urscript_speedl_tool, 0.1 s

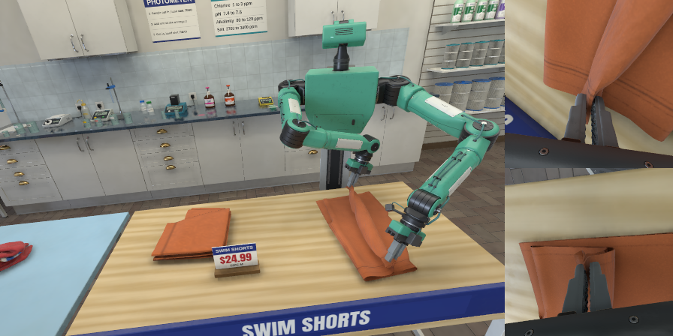R 414 664 1097, -33 94 -7, 93 33 16, 4. L 400 689 653, -47 85 -23, 85 51 15, 7. Base. Camera 741, -4 44 90, 100 8 0

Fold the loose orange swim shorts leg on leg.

speedl(in_tool([0.000, -0.148, -0.066, -0.23, 0.00, 0.00]), a=5) # right
rq_move(255) # right
speedl(in_tool([0.000, -0.086, -0.018, -0.37, 0.03, 0.04]), a=5) # left
rq_move(236) # left
set_base([0.000, 0.000, 0.00])
